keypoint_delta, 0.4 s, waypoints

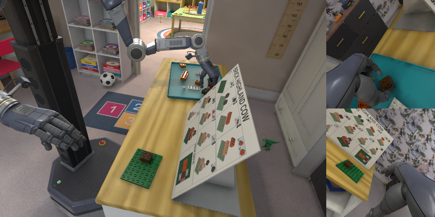R -241 384 334, 42 90 -14, 89 -44 -14, 96, tips 15 -12 123, 21 106 124, 4 106 125, -13 107 122, -28 104 102. L 259 493 843, 0 100 0, -75 0 66, 27, tips 15 -18 124, 15 -76 126, 6 -43 74, -10 -40 66, -22 -39 59. Base. Camera 1311, 3 61 80, 100 -6 0

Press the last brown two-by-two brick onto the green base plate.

R500500500i500500500r500500500 L500513500509499494492499508t500493500i500510500m500500500r500500500l501500500 B500500500
